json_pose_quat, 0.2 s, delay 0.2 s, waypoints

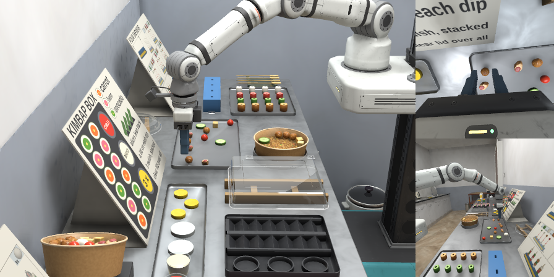R 646 464 54, 0 0 -100, -2 -100 0, 30. Base. Camera 558 1808 664, 2 -92 -40, -100 -2 0
{"arm": {"position": [0.646, 0.464, 0.054], "rotation": [0.002, 1.000, -0.011, 0.000], "gripper": 0.030}, "base": [0.000, 0.000, 0.000]}

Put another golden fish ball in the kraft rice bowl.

{"arm": {"position": [0.646, 0.465, 0.050], "rotation": [0.000, 1.000, -0.008, 0.002]}}
